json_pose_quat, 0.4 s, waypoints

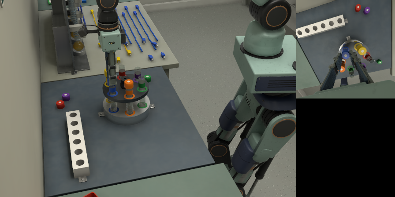R 561 89 183, 1 0 -100, 23 -97 0, 29. Camera 463 1125 853, -2 -80 -59, -100 3 -1
{"arm": {"position": [0.561, 0.089, 0.183], "rotation": [0.001, -0.993, -0.116, -0.006], "gripper": 0.029}}

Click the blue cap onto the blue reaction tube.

{"arm": {"position": [0.562, 0.089, 0.191], "rotation": [0.001, -0.993, -0.115, 0.001], "gripper": 0.000}}
